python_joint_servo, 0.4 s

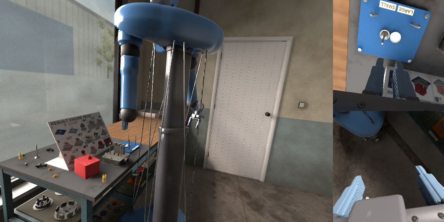R joints 56 27 58 9 -107 -157, 348 -553 121, -9 40 -91, 98 21 0, 94. L joints -13 -17 122 -1 -103 58, 324 162 160, 3 2 -100, -71 71 -1, 20. Torso joints 831. Base. Camera -866 498 527, 85 -50 -17, -50 -86 8
right.servo_j([0.978, 0.479, 1.004, 0.159, -1.871, -2.742])
right.gripper.move(0.094)
left.servo_j([-0.233, -0.303, 2.132, -0.021, -1.806, 1.015])
left.gripper.move(0.020)
torso.move(0.831)
base.move(0.000, 0.000, 0.000)

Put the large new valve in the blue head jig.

right.servo_j([0.977, 0.480, 1.002, 0.159, -1.870, -2.741])
left.servo_j([0.073, -0.308, 2.276, -0.088, -1.854, 0.827])
